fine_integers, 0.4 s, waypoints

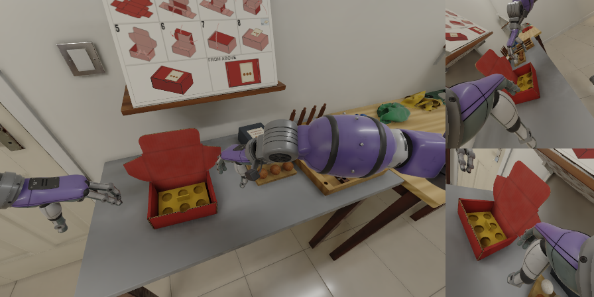R 474 -135 121, 3 0 -100, 86 51 2, 65, tips 15 7 124, 24 87 125, 6 87 125, -10 40 66. L 437 229 146, 2 -8 -100, -34 94 -8, 96, tips 15 12 123, 24 -106 124, 6 -106 125, -10 -40 67. Base. Head -15 42. Camera 163 -22 531, 72 -19 -67, -26 -97 0
47439,-13484,12115,15516,27074,219,6476,1512,700,12401,2401,8676,12539,606,8675,12521,-994,4012,6586,43740,22924,14564,-5369,30849,-1216,9600,1491,1218,12301,2373,-10581,12411,640,-10599,12503,-993,-4031,6657,0,0,0,-2621,7316

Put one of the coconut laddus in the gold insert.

57070,-25604,8886,9331,30023,-91,6492,1516,687,12401,2401,8699,12539,605,8697,12523,-992,4011,6533,43767,22951,14553,-5372,30854,-1207,9600,1496,1237,12246,2369,-10598,12405,636,-10616,12501,-995,-4031,6647,1,-14,-1,-2624,7319
